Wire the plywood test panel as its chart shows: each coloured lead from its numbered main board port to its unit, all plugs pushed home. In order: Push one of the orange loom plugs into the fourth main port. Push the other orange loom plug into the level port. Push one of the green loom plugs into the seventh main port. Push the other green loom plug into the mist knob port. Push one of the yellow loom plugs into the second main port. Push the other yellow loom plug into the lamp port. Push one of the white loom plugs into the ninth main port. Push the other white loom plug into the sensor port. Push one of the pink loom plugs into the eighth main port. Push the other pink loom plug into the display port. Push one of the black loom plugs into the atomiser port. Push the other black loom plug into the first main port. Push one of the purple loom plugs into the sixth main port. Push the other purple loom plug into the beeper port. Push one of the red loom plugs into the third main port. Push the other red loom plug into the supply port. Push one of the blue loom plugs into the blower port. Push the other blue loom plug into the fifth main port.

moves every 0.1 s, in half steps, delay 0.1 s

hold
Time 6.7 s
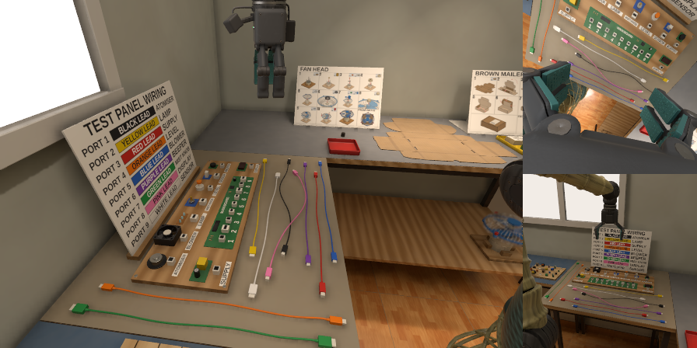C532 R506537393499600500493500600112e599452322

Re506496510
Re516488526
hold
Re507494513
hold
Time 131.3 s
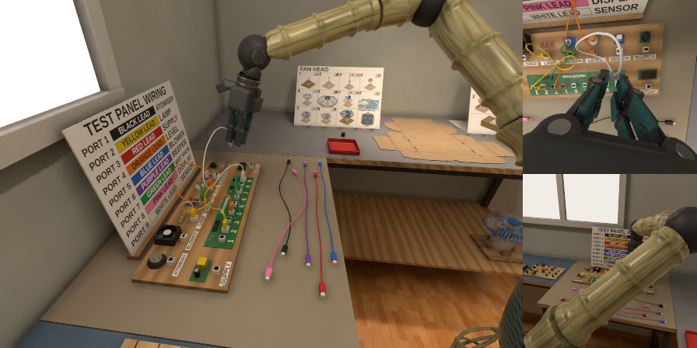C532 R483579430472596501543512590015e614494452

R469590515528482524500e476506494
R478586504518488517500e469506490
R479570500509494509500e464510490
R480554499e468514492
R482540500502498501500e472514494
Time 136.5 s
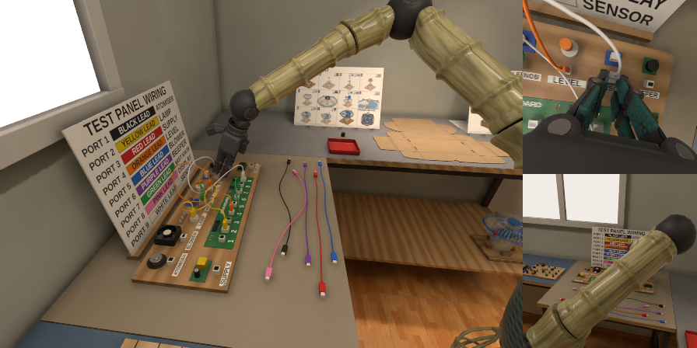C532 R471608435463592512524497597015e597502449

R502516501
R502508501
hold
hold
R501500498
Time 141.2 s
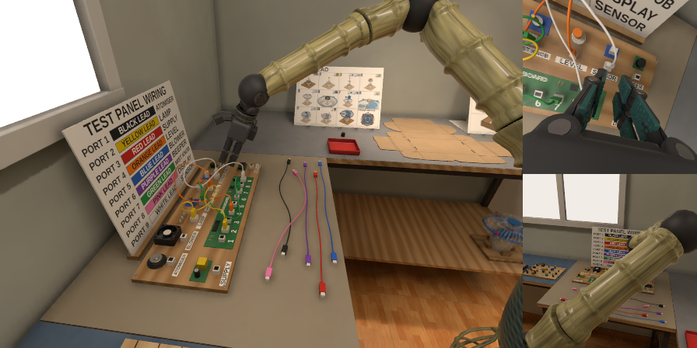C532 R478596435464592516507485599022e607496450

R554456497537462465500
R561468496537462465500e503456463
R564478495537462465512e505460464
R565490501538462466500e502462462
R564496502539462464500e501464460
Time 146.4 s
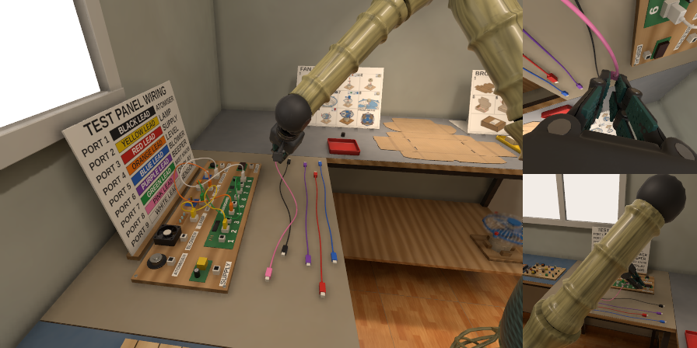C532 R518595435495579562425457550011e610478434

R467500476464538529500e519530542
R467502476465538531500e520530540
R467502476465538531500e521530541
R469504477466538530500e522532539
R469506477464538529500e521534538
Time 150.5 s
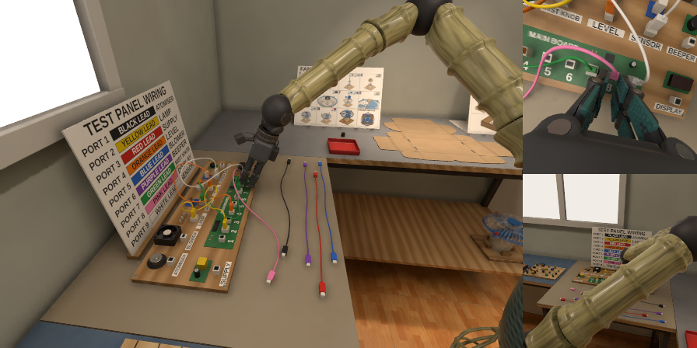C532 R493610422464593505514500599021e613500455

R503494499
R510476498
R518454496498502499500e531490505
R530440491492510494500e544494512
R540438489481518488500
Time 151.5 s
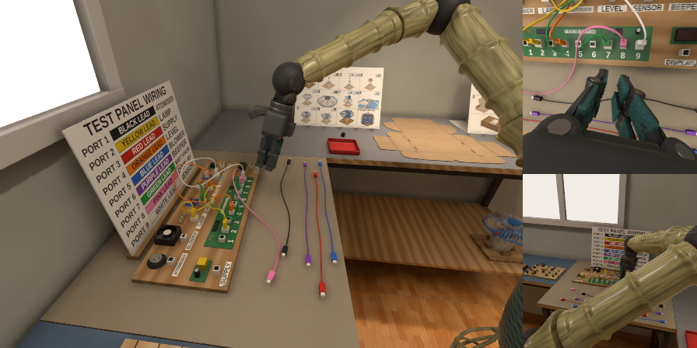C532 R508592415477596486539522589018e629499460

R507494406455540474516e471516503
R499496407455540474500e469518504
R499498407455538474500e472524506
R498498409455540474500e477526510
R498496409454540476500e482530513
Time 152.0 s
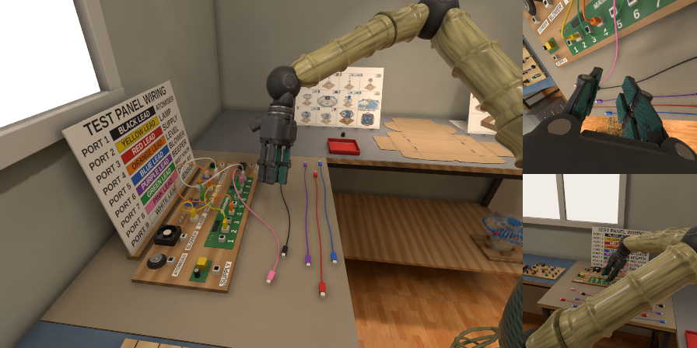C532 R510590390489588454574538555034e622503461

R499498411454540476500e485534515
R498500413456540477500e486540518
R500500414456540477500
R500500414454540476500
R501504417454540476500
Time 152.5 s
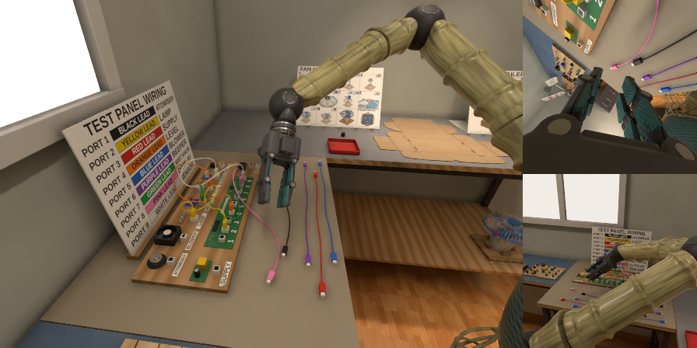C532 R510589366484567427595531508034e618511464

R501510421456540477500
R500522432461536479500
R499538445466532482500
R498554461473524486500
R498564474481516492500
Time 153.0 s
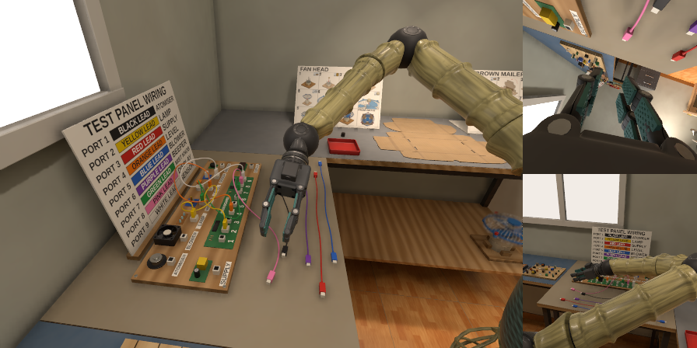C532 R510594347468542415595507468034e612525469

R497560485490508497500
R499548493
R500528496498502499500
R501514498
hold
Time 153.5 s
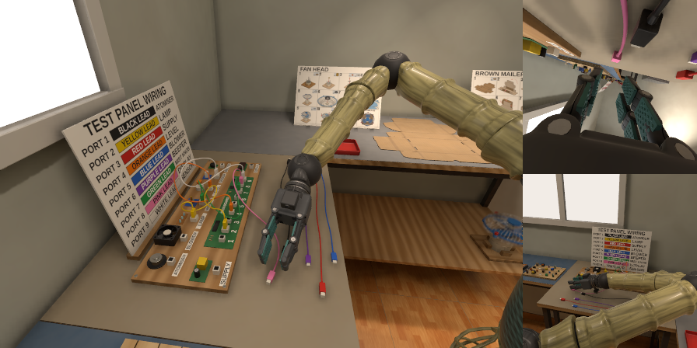C532 R509607343464536414592500461034e608541472

hold
R499500497
hold
hold
hold
R497514496500498500486
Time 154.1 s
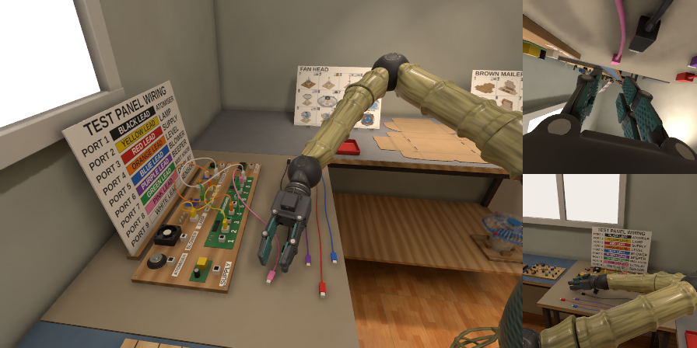C532 R509608343463536414592500461034e607541472

R494526494
R495528497e488526501
R498522499e493522501
R501514498e498514504
R501508498e499508502
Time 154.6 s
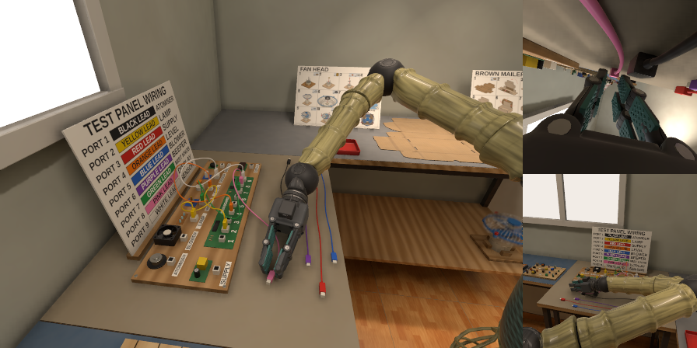C532 R508613342464536414592500462020e605546472

Re500504500
hold
hold
R500502500501500498480
hold
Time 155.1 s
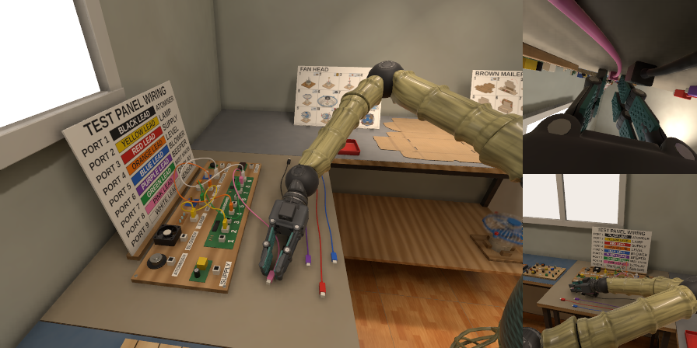C532 R508614342464535414592500462020e605547473

hold
hold
hold
hold
R500484513504496502500
R498466530509492505500
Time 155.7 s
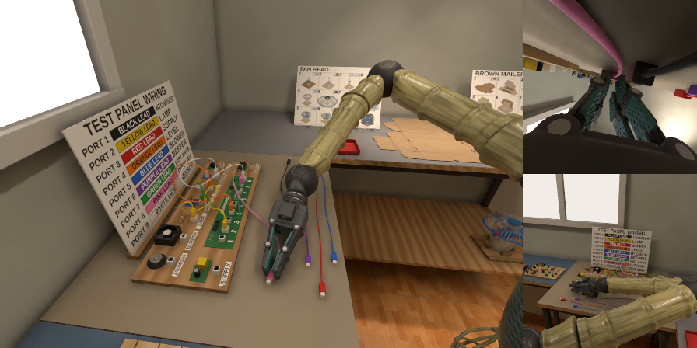C532 R508614343465536414592500462011e605547472

R495446543518484509500e527438496
R494438551528476515500
R492440571535468519500
R493448587541464521500
R492464600543460525500e525440486
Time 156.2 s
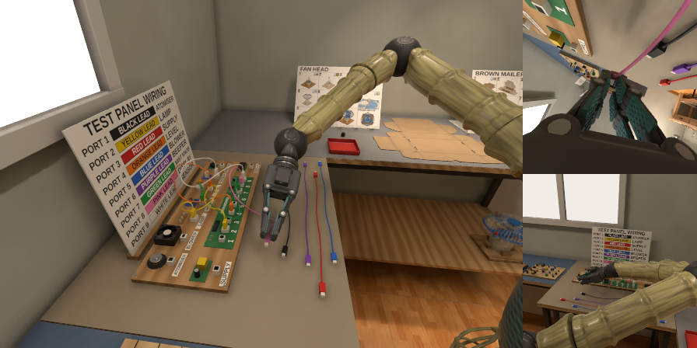C532 R507599358476551417597519484011e612530470

R495482608546460524500e522456489
R496494611546460524500e518466491
R498496610546460524500e518470491
R499496608546460524500e518472491
R500498611546460524500e519476494
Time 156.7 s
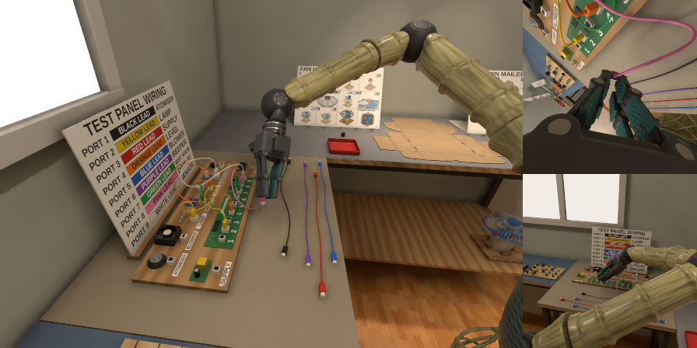C532 R506596387487577437587539531011e619519469

R500498611546460524500e522480498
R503500610546460524500e525484500
R502500612546460524500e530490502
R502500612546460524500e537494506
R502502612548460525500e542502511
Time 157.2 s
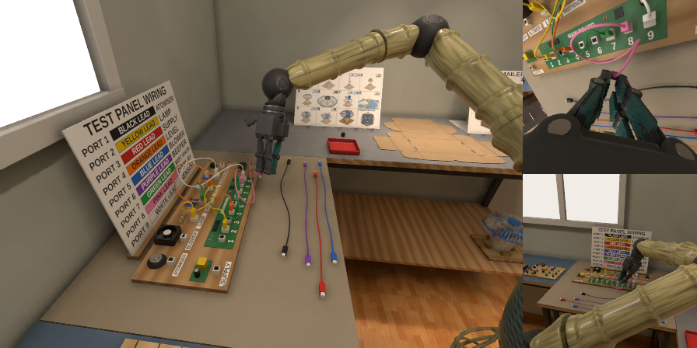C532 R506596418485594468557535574011e626516469

R503502610545460526500
R503506606543462525500
R499510597541466521500
R488520578534472518500e523520512
R478528559527478514500e504520509
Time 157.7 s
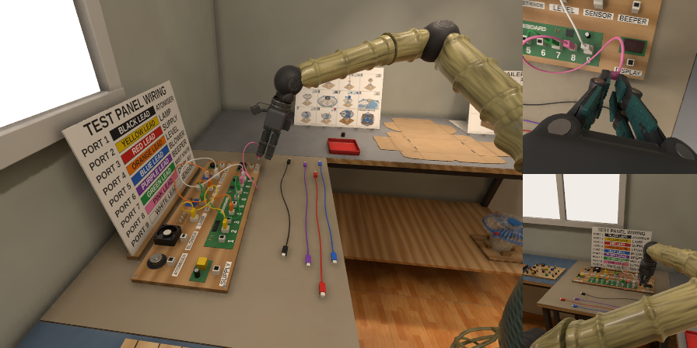C532 R506598446469595497522510597011e638519473

R475532534516488508500e487510502
R475528514507494504500
R481520501504498502500
R491510500
R497504501
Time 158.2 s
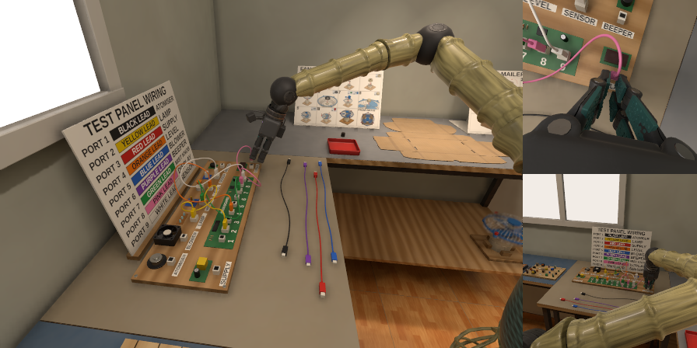C532 R500605453465593504513501599011e635521473

R498502499
hold
hold
hold
hold
R500504500
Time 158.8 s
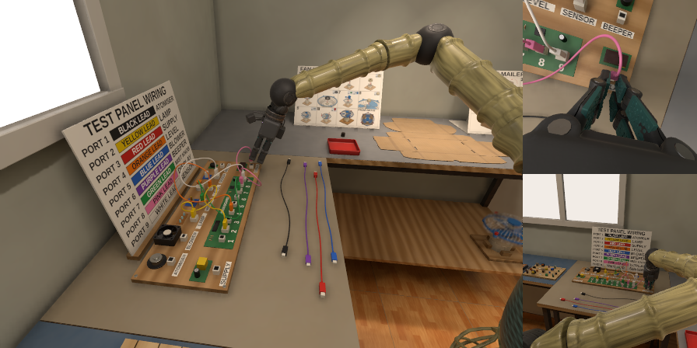C532 R500605453464593504513501599011e634521473

R500510500
R500512500
R501510498
R501510498
R500516500
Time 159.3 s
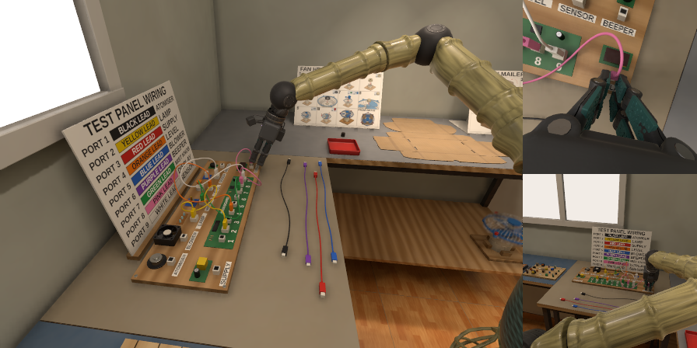C532 R500608453464593504513501599011e634522474

R500520500500500500500
R500524500
R500522500
hold
R500504500
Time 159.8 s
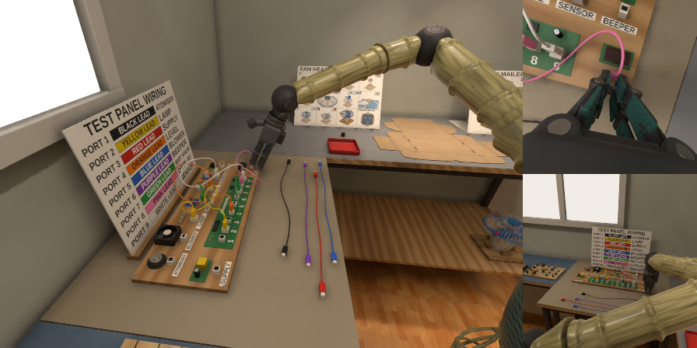C532 R500610453463593504513501599011e634522474

R500498500
R500496500e497504501
hold
hold
R498500499
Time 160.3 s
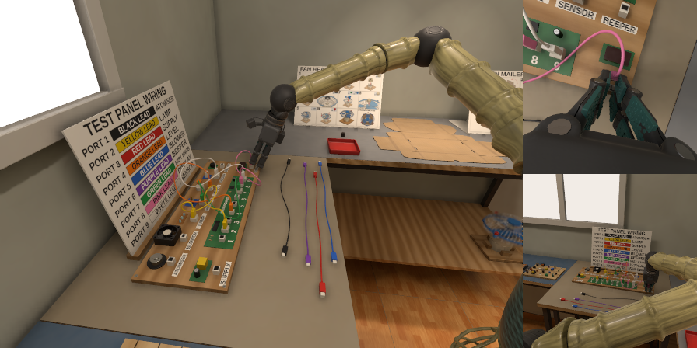C532 R500610453464593504513501599011e634523474

R498502499500500500510
R500502500500500500507
R500502500
hold
R502496496
R512480495
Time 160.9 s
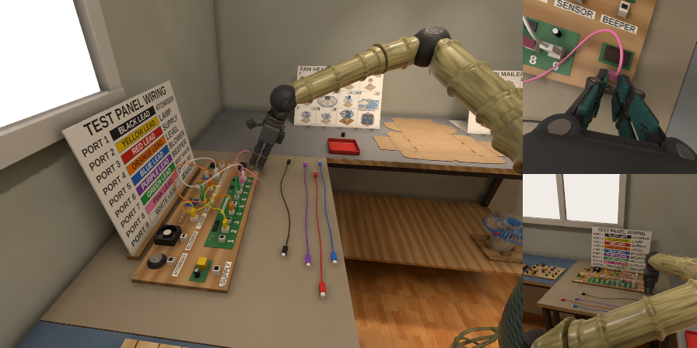C532 R500610453464593503513501599018e634523474

R524464497
R533458497506494494500
R534462495511486483500
R529470497516480474500e484464483
R526474498521476468500e466456475
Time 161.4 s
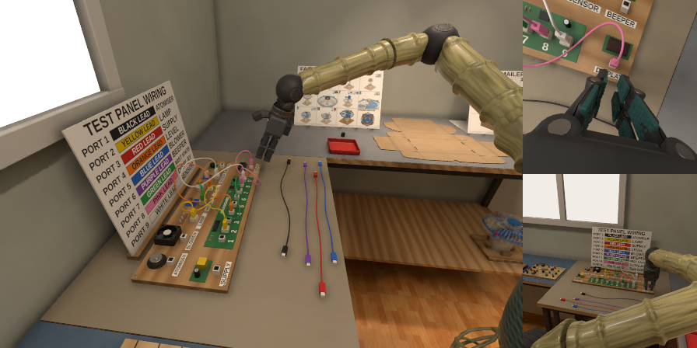C532 R506602453469595506508497600018e639520474

R527480501524472463500
R527482501526470459500
R529484504527468458500
R530488507528466456516
R528492510530466457500e442456456
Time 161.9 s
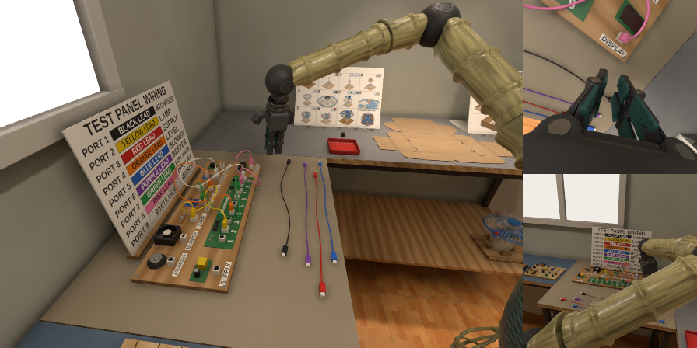C532 R514597453497597523478477595018e628507465

R525496513530466457500e444462457
R524500515528468456500e443464454
R521502516528468456500e441468453
R521504516530466457500
R521506516529466459500
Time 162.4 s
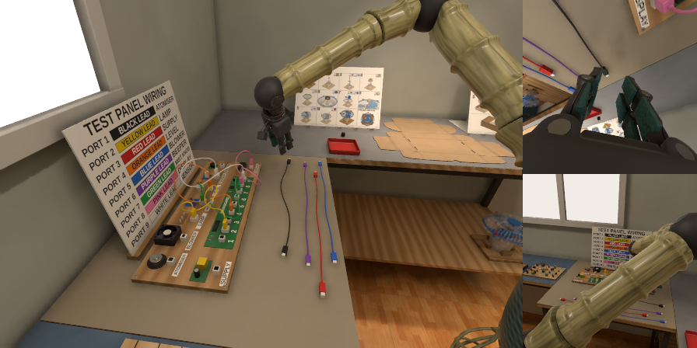C532 R521596457522583550440471575034e614497453

R520508513529466459500
R517512511529468459500e440486455
R514516512529468459500e441492458
R512520511525470461500e441496458
R510522507523474465500e445500459
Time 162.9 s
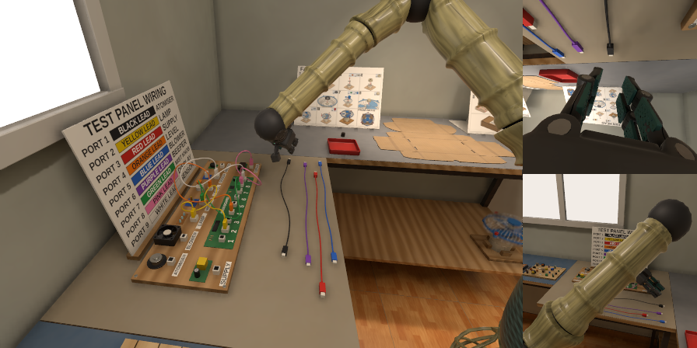C532 R526599461529556578412484544034e599492441

R506524506520476470500
R505528507513484480500
R505530507507492490500
R503522506
R502510501501498498500
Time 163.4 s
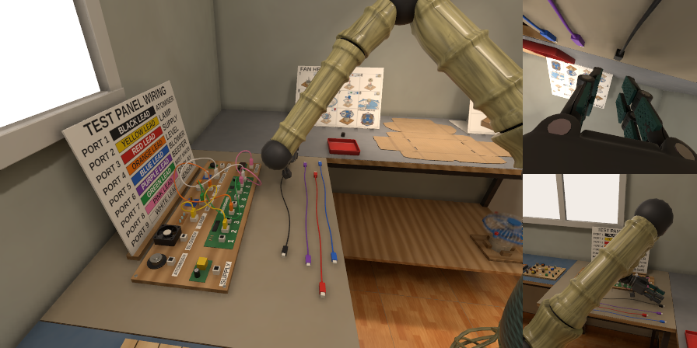C532 R528607464525536590404500527034e587493433

hold
hold
hold
hold
R499514506500502500486e494514511
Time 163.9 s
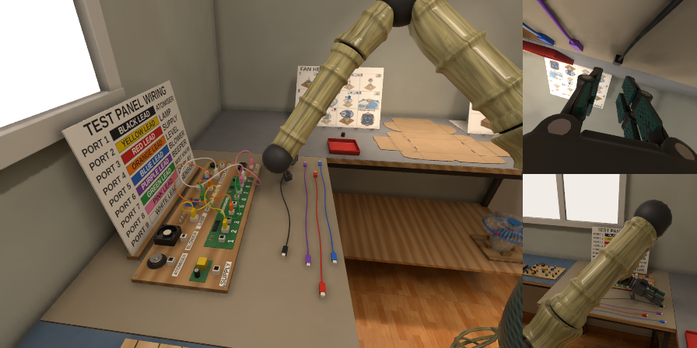C532 R528608464524536590403500526034e586494433

R499526511e488522514
R500530509500502500500
R499522502
R499512497
R501508498
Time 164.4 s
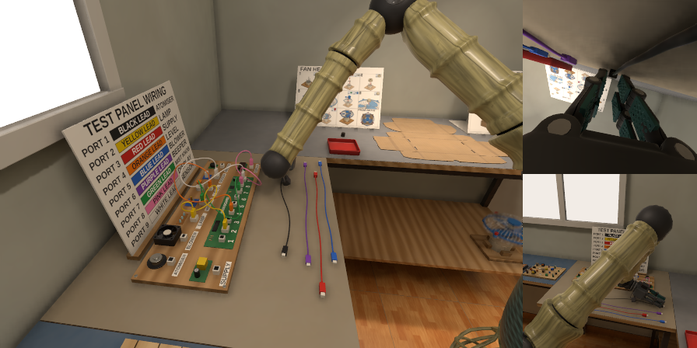C532 R528614466526536590404500527020e583498435

hold
hold
R500504500498500499480
hold
hold
